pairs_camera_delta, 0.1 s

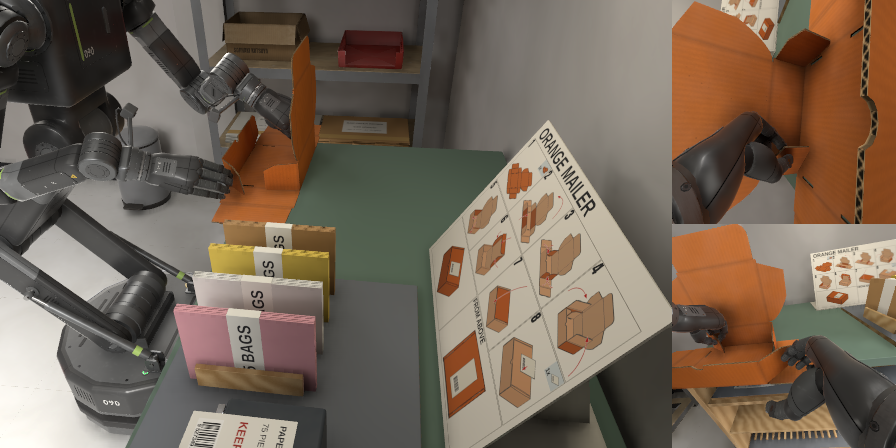R -265 -99 1047, 43 19 88, 89 5 -45, 66, tips 15 6 124, 21 87 125, 4 87 125, -12 88 122, -28 89 109. L -92 -206 1198, 49 49 72, -65 -35 68, 0, tips 16 -40 122, 17 -51 123, 7 -45 62, -10 -43 56, -22 -41 51. Base. Camera 1370, 1 -83 -56

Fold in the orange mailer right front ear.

R: position x=+19 y=-10 z=+9 rotation rx=-5.5 ry=-1.7 rz=+0.6 grip=-15 thumb thumb_x=+1 thumb_y=+13 thumb_z=+0 index index_x=+0 index_y=-7 index_z=+0 middle middle_x=+0 middle_y=-4 middle_z=+0 ring ring_x=+0 ring_y=-5 ring_z=+0 little little_x=+0 little_y=-4 little_z=+0 | L: position x=-1 y=+8 z=+6 rotation rx=+0.2 ry=-0.5 rz=+1.1 thumb thumb_x=+7 thumb_y=-24 thumb_z=-11 index index_x=+7 index_y=+31 index_z=-22 middle middle_x=+0 middle_y=+0 middle_z=+1 ring ring_x=+0 ring_y=+0 ring_z=-1 little little_x=+0 little_y=+0 little_z=+0 | base forward=+0 left=+0 turn_left=+0.0
